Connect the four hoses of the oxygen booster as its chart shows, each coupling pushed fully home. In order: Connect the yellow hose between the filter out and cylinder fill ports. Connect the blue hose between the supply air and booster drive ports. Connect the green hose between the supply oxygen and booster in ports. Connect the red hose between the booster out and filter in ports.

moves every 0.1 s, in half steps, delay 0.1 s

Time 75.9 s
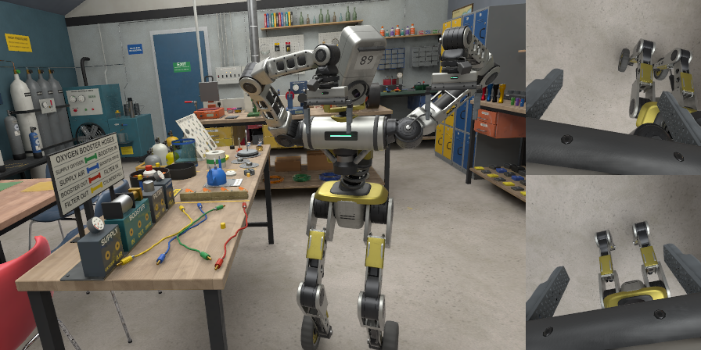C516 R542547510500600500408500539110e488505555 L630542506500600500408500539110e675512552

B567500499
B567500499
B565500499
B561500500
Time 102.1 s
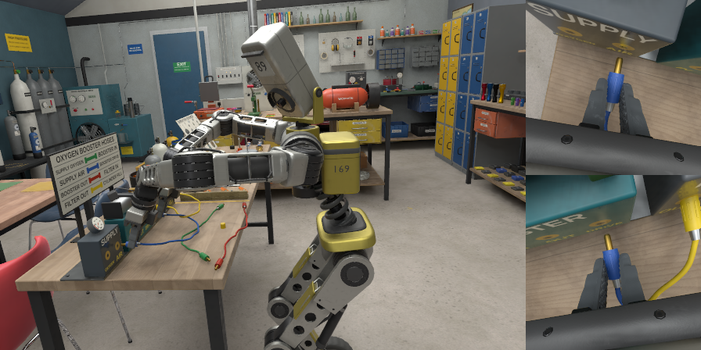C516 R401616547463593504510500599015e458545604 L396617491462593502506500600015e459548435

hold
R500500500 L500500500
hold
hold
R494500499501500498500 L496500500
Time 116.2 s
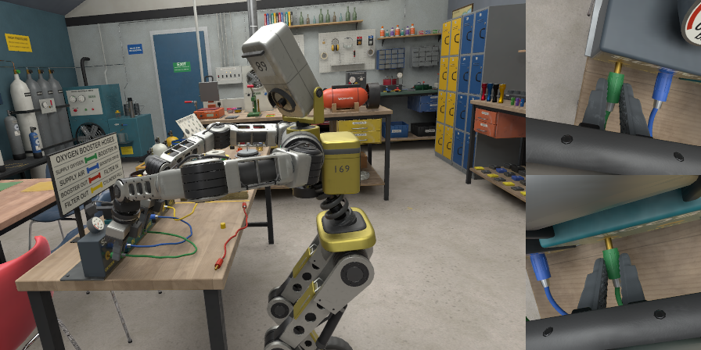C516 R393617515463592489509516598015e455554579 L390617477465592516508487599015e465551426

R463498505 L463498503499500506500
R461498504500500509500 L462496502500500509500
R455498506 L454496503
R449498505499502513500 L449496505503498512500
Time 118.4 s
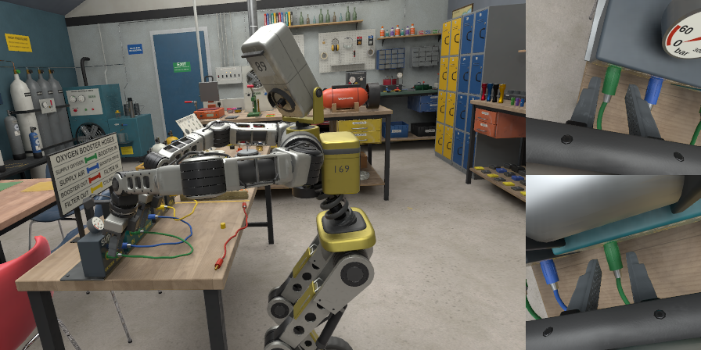C516 R394610517461592492517516597030e455548581 L391610477463592512501487599030e467547425

R565480554503530497500e508452550 L559482505498466499500
R571494566503534497500e510460555 L566494506496464498500
R573500571505534498500 L567500508496464498500
R575500572505534498500 L567502507496464498500
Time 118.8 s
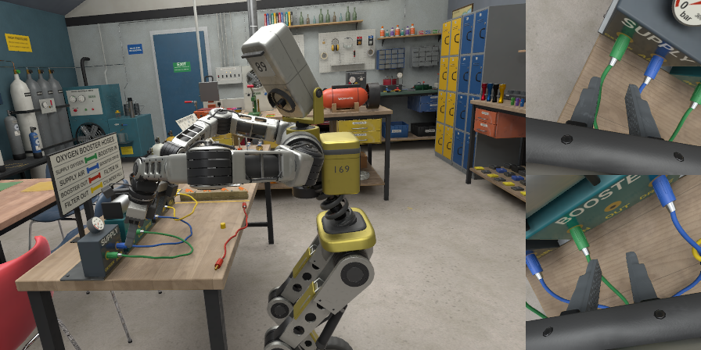C516 R408606528461592503538513591030e457539593 L403607479461592501477489597030e470543423

R575500572505534498500 L567500507496464498500
R575500572503534497500 L566500506496464498500
R575502572504536495500 L565502508496464498500
R576504570504536495500 L565504508497464497500
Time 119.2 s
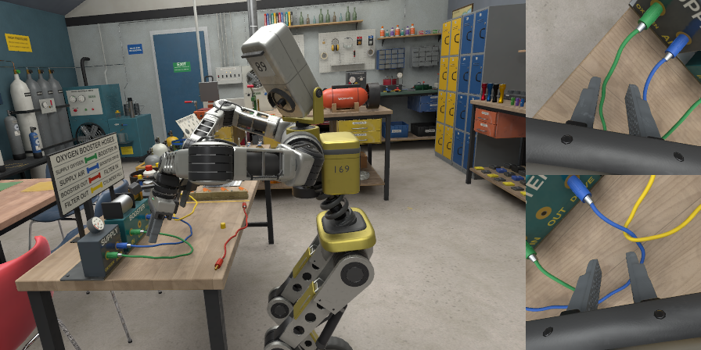C516 R424606543464592515560511580030e461534603 L418607480463592489453492588030e470541424

R575508567504534495500 L565506508497464497500
R571512566503534497500 L563510507497464497500e486488520
R568514564503534497500 L560514508499464497500
R566516563502536495500 L558516507499464497500
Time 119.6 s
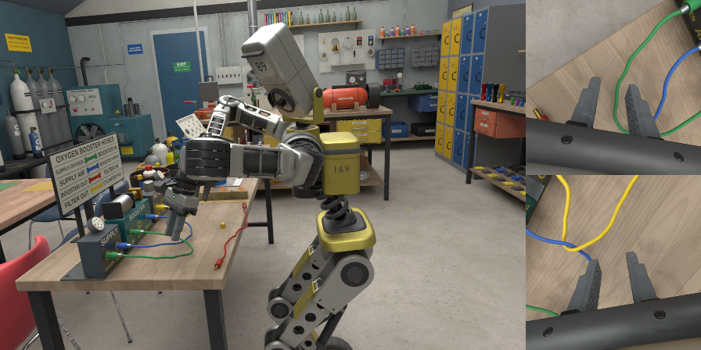C516 R437608556470592524576508565030e464532610 L430608481468592479434494575030e468540426

R566518563502536495500e516496536 L558518507497464497500
R566518563502534495500 L558518507497464497500
R567518561502534496500 L559518505497464497500
R568518562502534496500 L558518507499464497500
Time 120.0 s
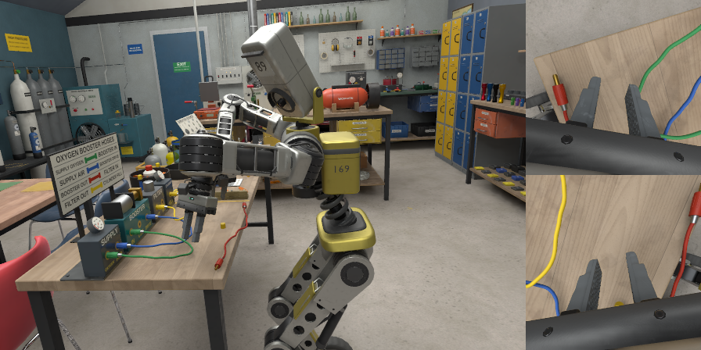C516 R453612571482593532591504540030e468532620 L444612483478593469415497552030e463540432

R567516561502534496500 L558516507499464497500
R563516560502534495500 L557516506499464497500
R558516555502532495500 L552516506500468496500
R545512541502524496500 L540512505499476497500
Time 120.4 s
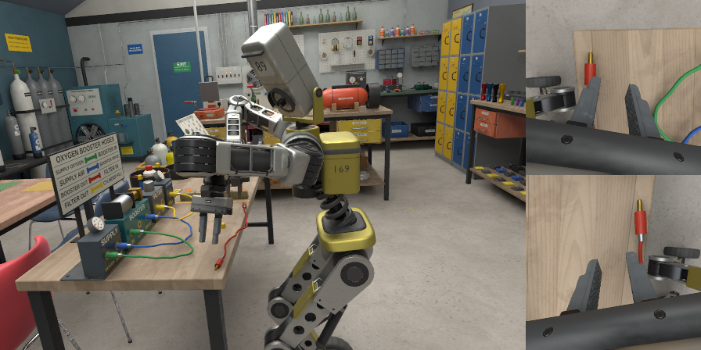C516 R466615582491593536598502519030e473534628 L454615484487592464405498531030e461541435

R530508527501514498500e519502522 L525506503501484498500e495498511
R514504513 L513504501501492498500
R505500504500502500500
L500500500
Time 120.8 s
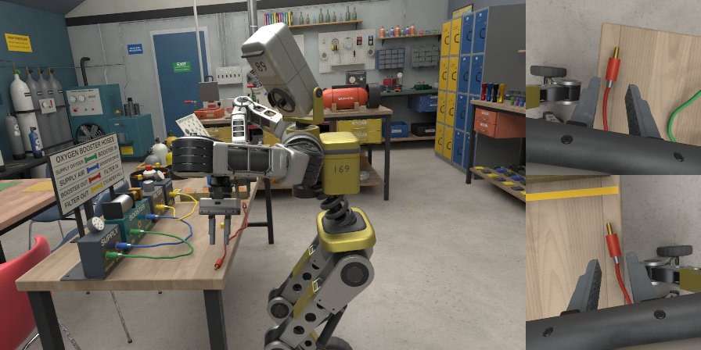C516 R473617589497593537600500507030e477535634 L461617485493593463402500519030e459541438

hold
R498502499
R499510502 L499510497
R499522506500498500500 L497522492
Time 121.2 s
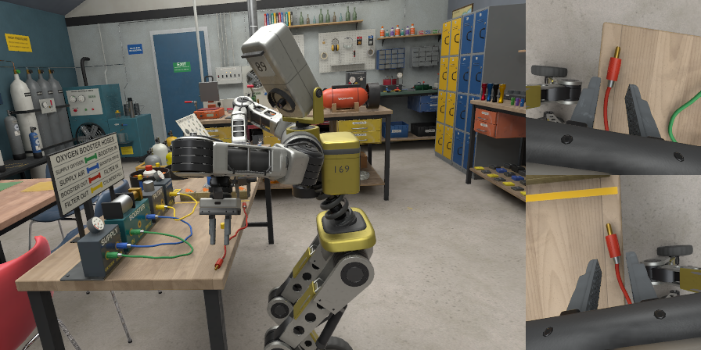C516 R473617589497593537600500507030e477535634 L461617485493593463402500519030e459541437

R499536513 L496536485
R499546517500498500500 L495546482
R499544517500498500500e500536515 L497544483
R498534514e503542517 L497536488
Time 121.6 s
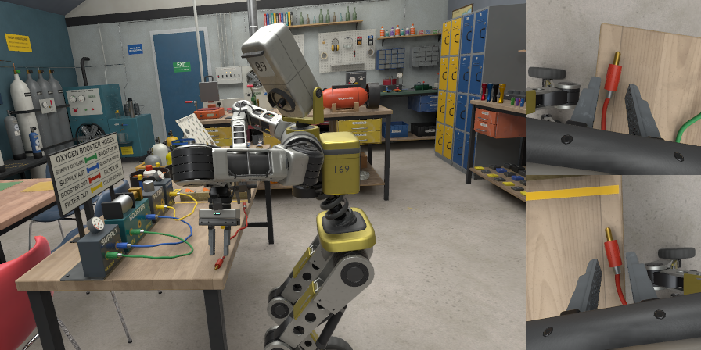C516 R472626592497593537600500509030e476542636 L460626481493593463402500519030e459547435

R500522509 L498524490
R500514504 L500514496
hold
R499502502 L500500500
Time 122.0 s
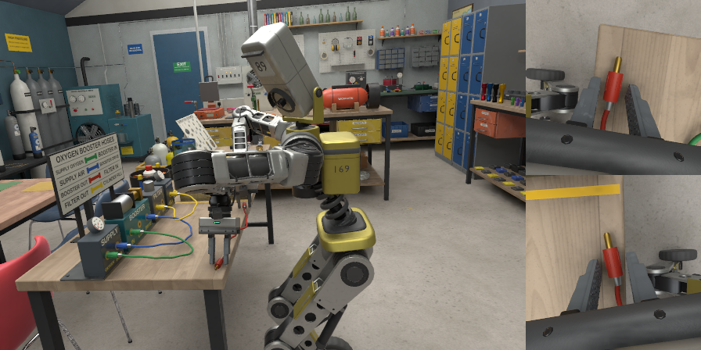C516 R472629593497593537600500509030e476546637 L459629480493593463402500519030e459549435

hold
hold
R500500500500500500470 L500500500500498500470
hold
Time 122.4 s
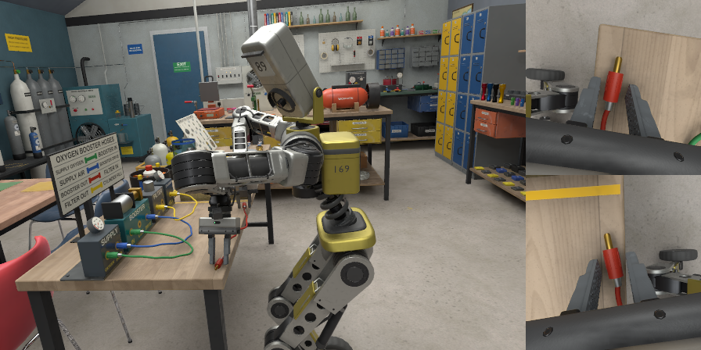C516 R472629594497593537600500509025e476546637 L459629480493593463402500518028e459549435

L500500500500500500500
hold
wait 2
R500490496500496500500 L500490504500504500500
R500476491500492500500 L500476509500508500500
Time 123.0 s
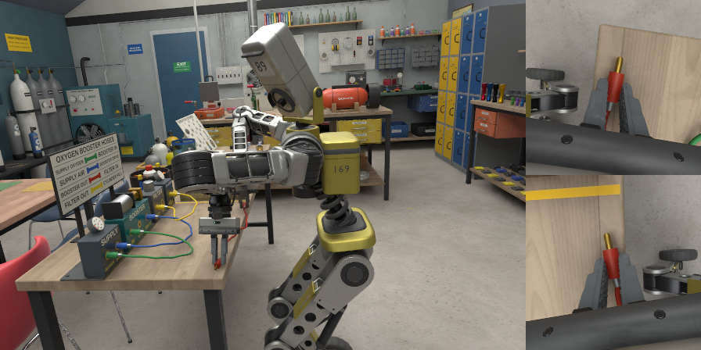C516 R472629593497593537600500509014e476545637 L459629480493593463402500518014e459549435

R495456487500486500500 L496454518500516500500
R490442484500480500500 L491438524500522500500
R474434486500476500500 L477434531500526500500
R458438492500474500500 L460440534500530500500
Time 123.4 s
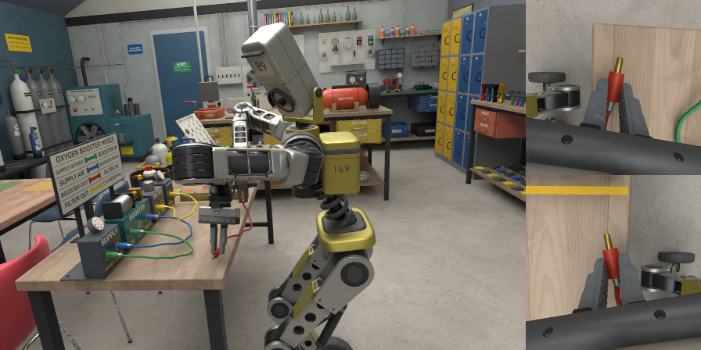C516 R470619591492593537598500521014e478539637 L458619484488593464405500531014e459542437

R443454496500470500500 L447456539500534500500e496468523
R435470499500468500500 L441470543500534500500
R430480499500466500500 L438480544500536500500
R428484498500466500500e503494499 L436484543500536500500
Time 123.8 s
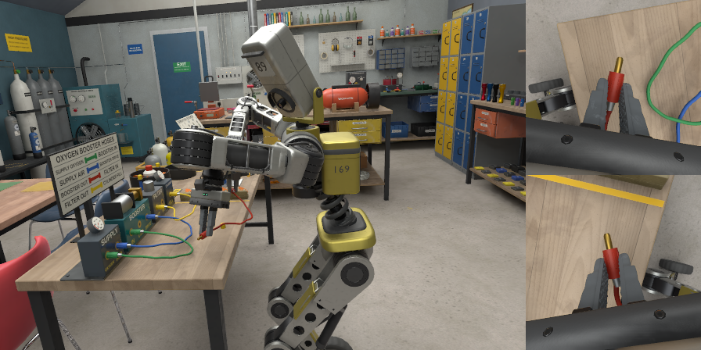C516 R458610590484593534591500542014e481536638 L447610493481593468415500553014e458537442

R428486498500466500500e501494498 L436488543500536500500
R428488498500464500500e500500500 L438490544501536503500
R429494496500464500500e496502498 L440494545501536503500
R432500495499466502500 L439498547502536501500
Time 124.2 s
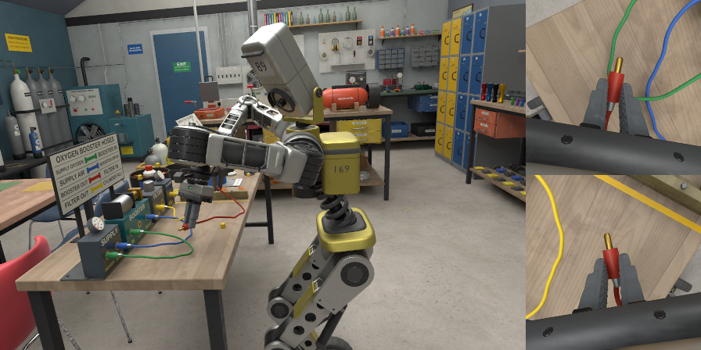C516 R443608589477593529577499563014e480535637 L434608502472593474432500573014e455537448

R433504492499466502500 L439502547500536500500
R433508492500464500500 L441504548500538500500
R433508492500464500500 L442504550500538500500
R434508490500466500500 L442506550502536501500
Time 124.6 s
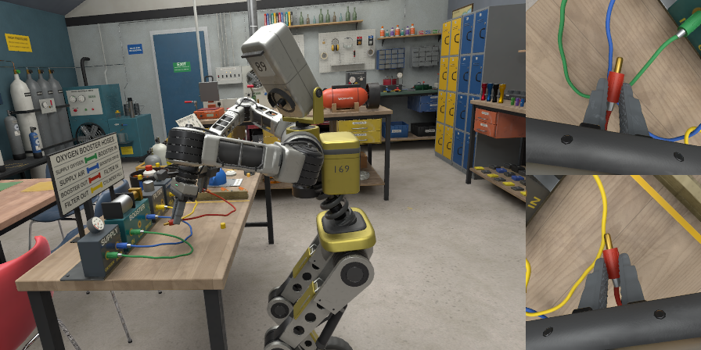C516 R429609588470593522559500581014e478538636 L421608512467593483454500589014e452539454

R434508490499466502500 L442506550502536501500
R434510490499466502500 L443506549500536500500
R438512491500466500500 L446510546499536502500
R444516492500466500500e486508487 L452516542501536503500
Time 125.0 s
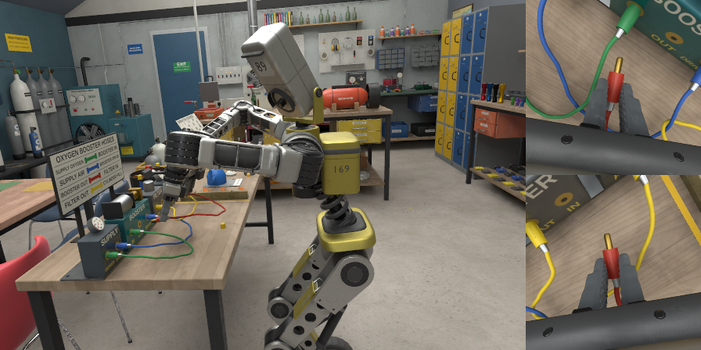C516 R415611586465593514537500593014e474541634 L408610523464593492479500598014e450543461

R452522494500466500500 L461526533502536501500
R464524497499468502500 L469530525500534500500
R477522496499476502500 L479528517500524500500
R487516499500484500500 L488518512500516500500
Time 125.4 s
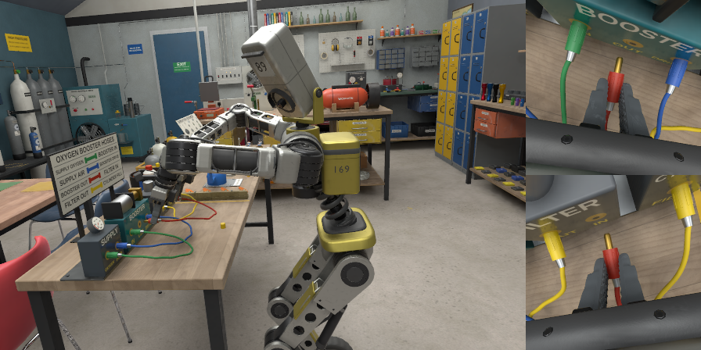C516 R406615585463593506516500599014e473543632 L401614529463593501502500600014e448547464

R495508498 L495508506
R498502499
hold
L501500498
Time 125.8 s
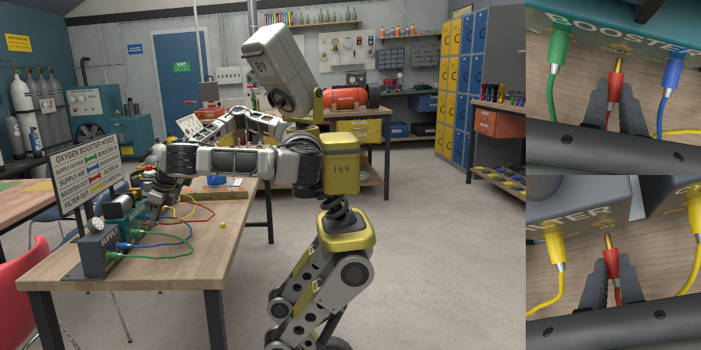C516 R404617584463593503509500600014e472544632 L399617531463593503509500600014e448549465

hold
hold
R494500499 L496500500
R487500500 L488500501
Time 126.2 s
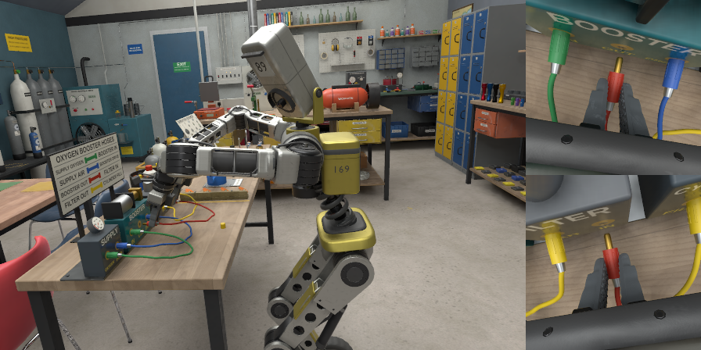C516 R404617584463593503509500600014e472544632 L399617530463593503509500600014e448549465

R482500501 L484500501
R484500501 L482500501499500502500
R481498502 L481498502
R479498502 L479498502
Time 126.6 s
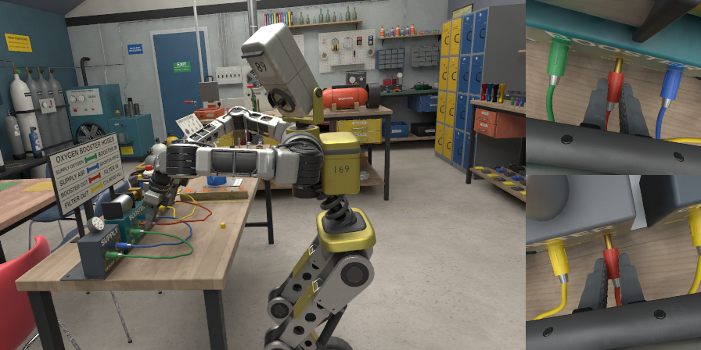C516 R401617584463593503509500600014e471545631 L396617531462593503509500600014e448550466

R474500504501500503500 L477498503501500503500
R467500505 L468498503502500505500
R463498505501500507500 L461498504503502508500
R460498506500500509500 L459496503
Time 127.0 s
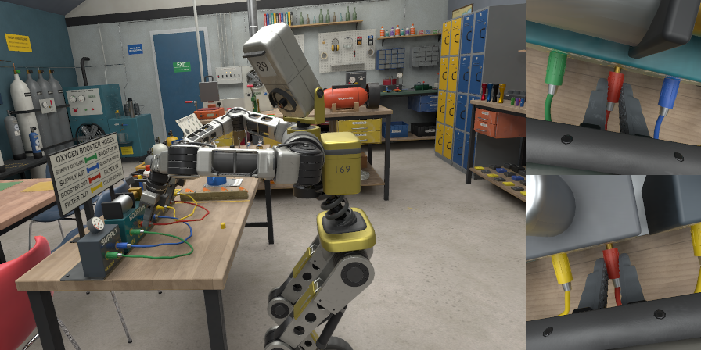C516 R398617584464593504509499600014e469546628 L394617531463593503509501600014e447551468

R453498507499500511500 L454496505502500510500
R448498507499500513500 L449496505503500512500
R451498506 L449496505
R455498506
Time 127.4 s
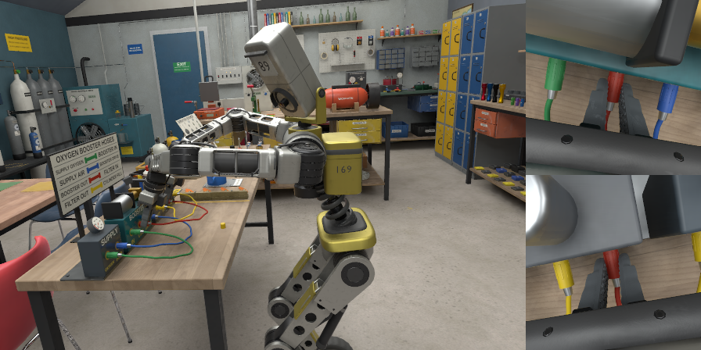C516 R397617585464593504509499600014e468547627 L392617531463593502509501600014e447552469

hold
hold
R480498504499500506500 L479498502503500508500
R502498501498500504500 L500498500503500503500
R506500501 L504500500
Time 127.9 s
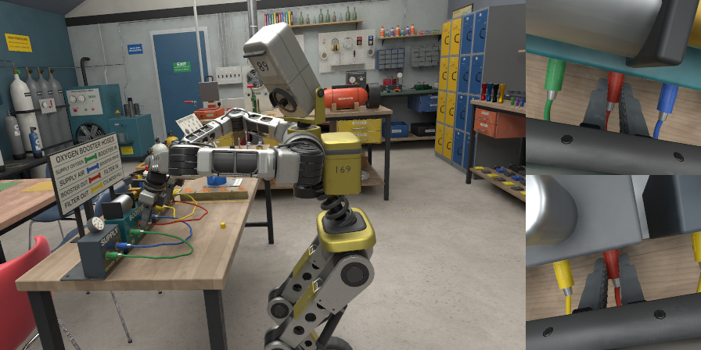C516 R397617585464593503509500600014e469546629 L392617531463593503509501600014e447551468

hold
L503498499
hold
hold
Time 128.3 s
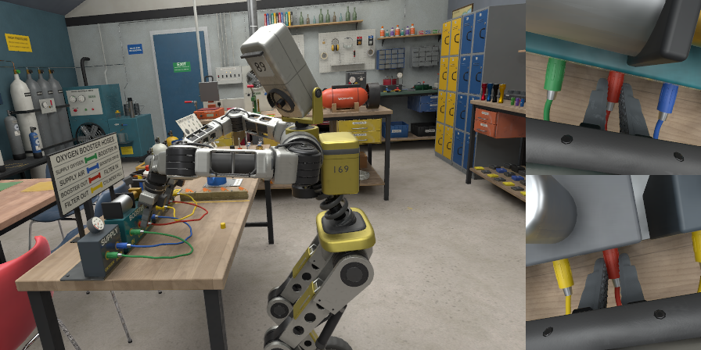C516 R397617585463593503509500600014e469546629 L392617531462592503509500600014e447551467

R502500501501502498516 L500500500500500500516
R500498500 L500498500
R502486501500500500500 L502486501e502486501
R509470500500500500504 L507470499500500500504
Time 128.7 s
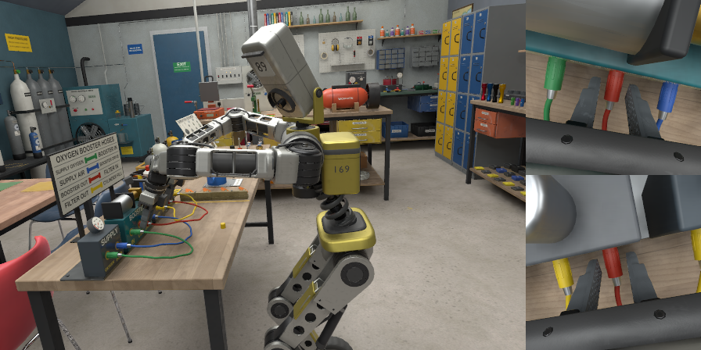C516 R397616585463593503509500600030e470546629 L393616531462592503509500600030e448550467

R525450503500500500500 L523450493
R539436507500500500511 L540436485500500500511
R556432512 L555430477
R568436520500500500511e551464539 L562436469500500500511
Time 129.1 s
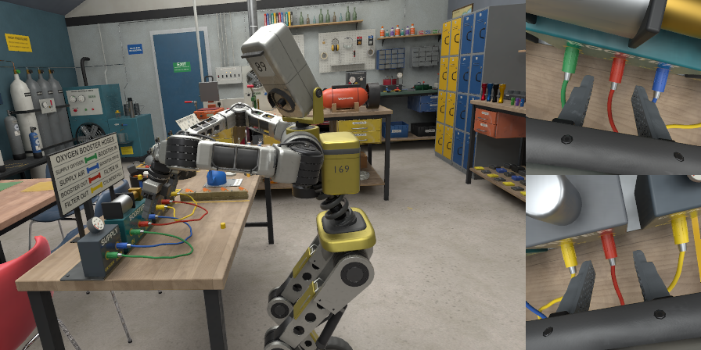C516 R405604586463593503509500600045e476540635 L400604528461592504509500600045e450542461

R572442524 L567444465
R571450524501500498504 L564450466499500497504
R553462518 L550462472
R534476511 L531476481
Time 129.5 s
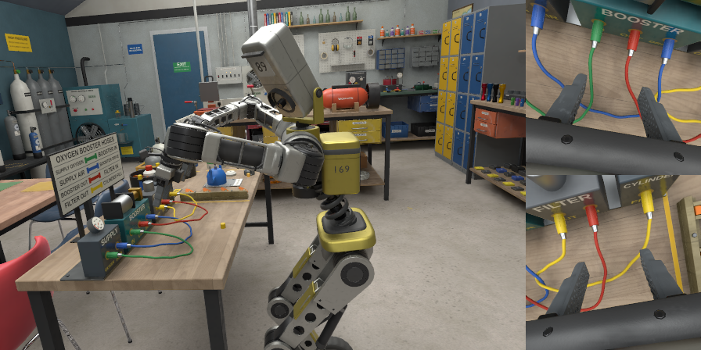C516 R419593591463593504509500600060e487535643 L413593521462592503509500600060e455535451

R517490506 L515490491
hold
L500500500
hold
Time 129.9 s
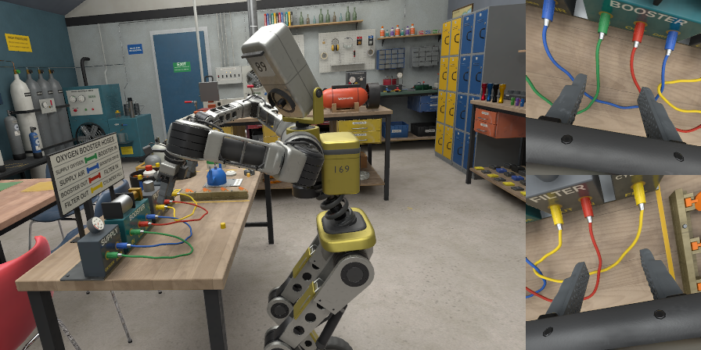C516 R421591591463593504509500600060e489535644 L415592520462593503509500600060e456534449

hold
hold
hold
hold
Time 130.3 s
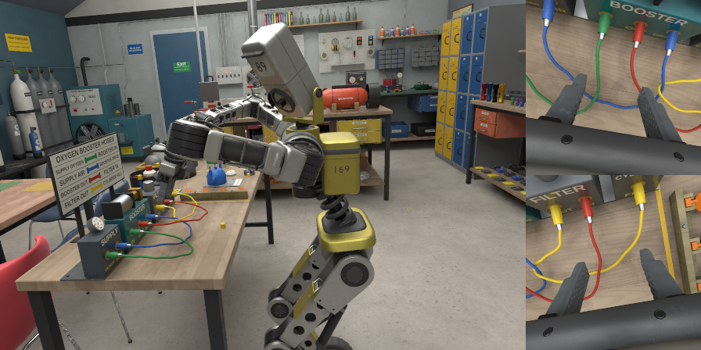C516 R421591591463593504509500600060e488535644 L415592520462593503509500600060e456534449

hold
hold
hold
hold
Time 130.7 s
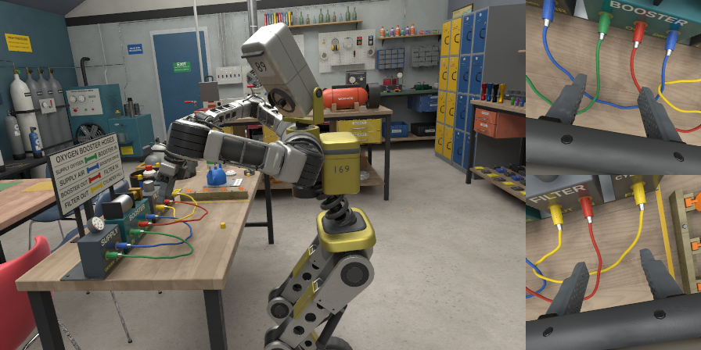C516 R421591591463593504509500600060e488535644 L415592520462593503509500600060e456534449

done
